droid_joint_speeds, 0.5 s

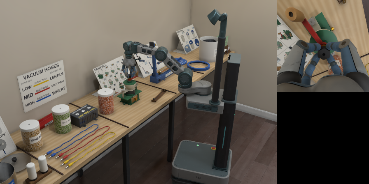R joints -37 31 41 49 30 90 -111, 665 113 242, -1 0 -100, 7 100 0, 30, tips 0 -21 157, 25 0 157, 0 28 157, -24 0 157. Torso joints 580. Base. Camera -209 2337 1280, 30 -84 -45, -94 -33 -1

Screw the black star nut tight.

[0.26, -0.41, 0.00, 0.00, 0.52, -0.01, 1.51, 0.91, 0.000, 0.002, -0.002, -0.003, 0.000, -0.003, 0.000, -0.003, -0.003, 0.003, 0.000, -0.002, 0.000, 0.000, 0.000, 0.000]
